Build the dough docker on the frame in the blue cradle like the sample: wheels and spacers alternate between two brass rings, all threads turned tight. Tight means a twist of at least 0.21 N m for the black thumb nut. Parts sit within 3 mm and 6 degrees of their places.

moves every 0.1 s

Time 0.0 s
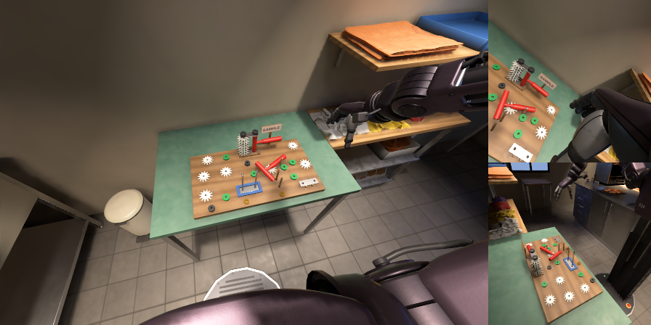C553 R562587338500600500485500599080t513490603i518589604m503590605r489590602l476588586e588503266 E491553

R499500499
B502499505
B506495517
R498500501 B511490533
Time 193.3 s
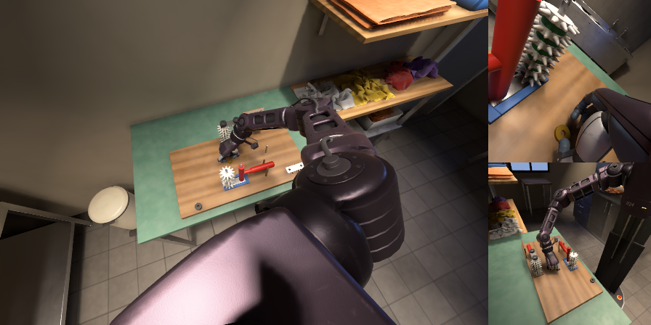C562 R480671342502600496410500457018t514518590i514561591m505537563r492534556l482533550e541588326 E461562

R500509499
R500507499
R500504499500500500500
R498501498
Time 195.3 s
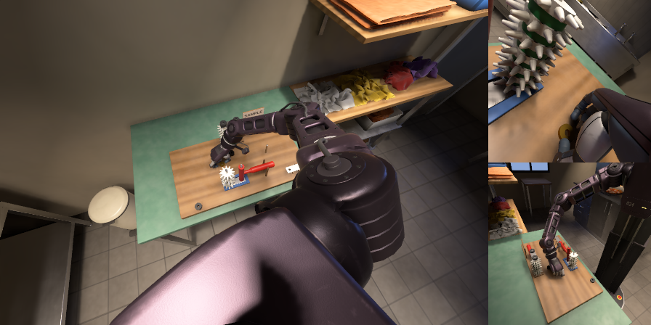C562 R471673338502600496411500455018t514518590i514561591m505537563r492534556l482533550e536590326 E461562

R501488503490522497500e508490504
R501490505483530496500
R501494506480531496500
R501497505482526497500
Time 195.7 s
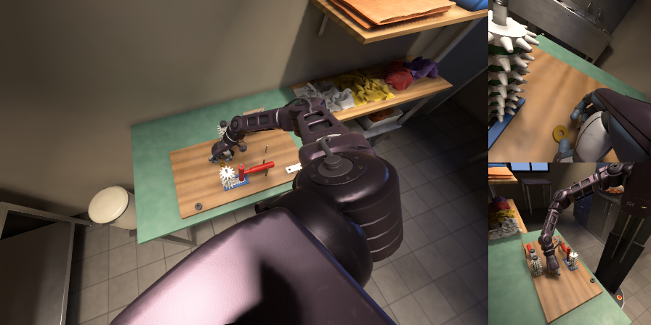C562 R472670339502597477401500488018t514518590i514561591m505537563r492534556l482533550e538588327 E461562

R501499503488517499500
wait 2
R499499499500500500500
hold
R499500499
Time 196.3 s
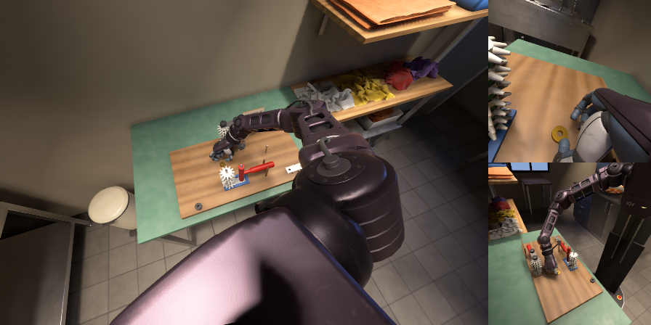C562 R472669340499594466400500504018t514518590i514561591m505537563r492534556l482533550e539589326 E461562

R499505498
R499510496
R499512495
R499511494
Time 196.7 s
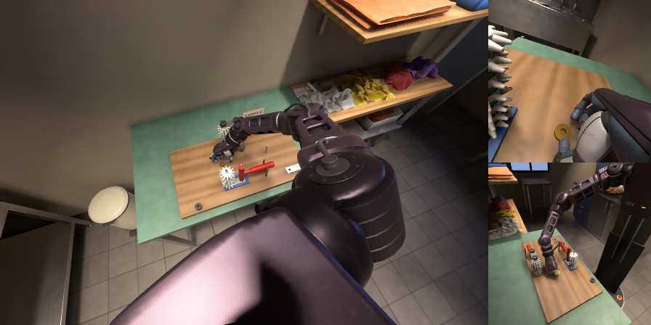C562 R472673339499594466400500503018t514518590i514561591m505537563r492534556l482533550e537591325 E461562

R499508496
R500505497
hold
hold
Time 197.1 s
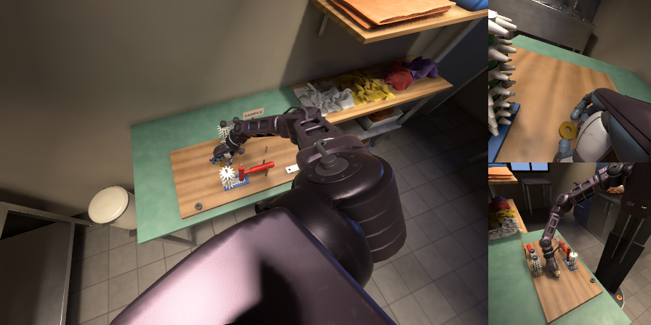C562 R471675338499594466400500503018t514518590i514561591m505537563r492534556l482533550e536593324 E461562

R500501499
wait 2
Rt501505501i501495501
Rt501512501i501489501
Ri501488500
Ri500495500
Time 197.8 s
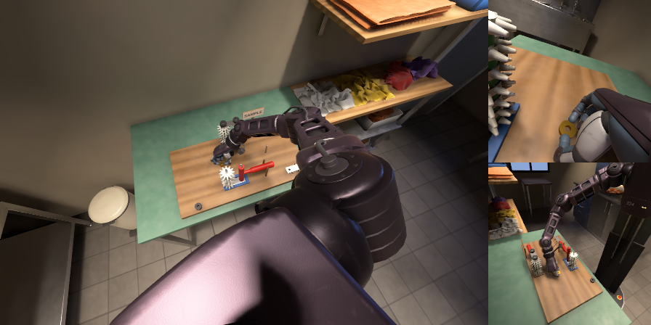C562 R471675338499594466400500503010t515523591i515555592m505537563r492534556l482533550e536593324 E461562

Rt499498498i500498498m500500499r500500499
Rt500500497i501496497m500500497r500500498l500500498
Rr500500497l501500498
Rt500503499i501495498m500500497l501500498
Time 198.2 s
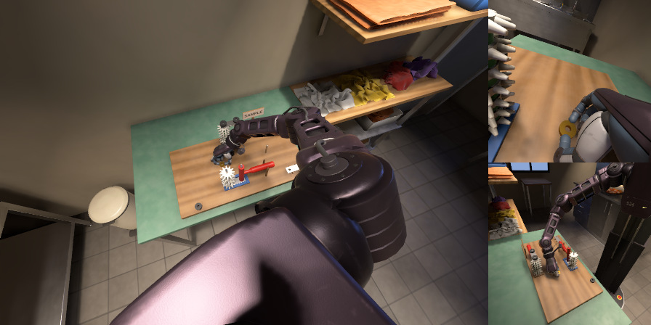C562 R471675338499594466400500503011t515522590i515554591m505537560r492534554l482533549e536593324 E461562

Rm500500497r500500498l501500498
hold
R500499498m500500497r500500498l500500498
R500497498
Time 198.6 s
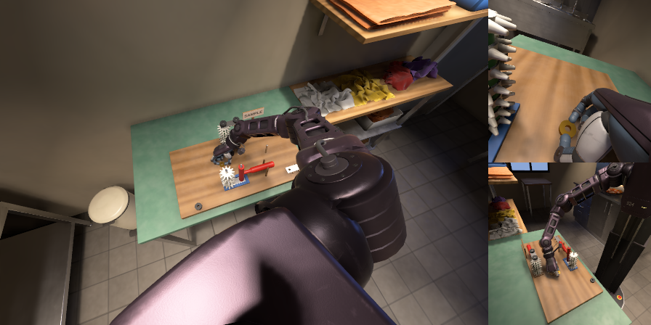C562 R472675338499594466400500503010t515523590i515555591m505537557r492534552l483533547e536593324 E461562

R500494499
R500488499t500502499m500501498r500501498l500501499
R499481498500499500500t500500499i500497499m500500499
R500471496500496500500m500500501r499501499e512479510
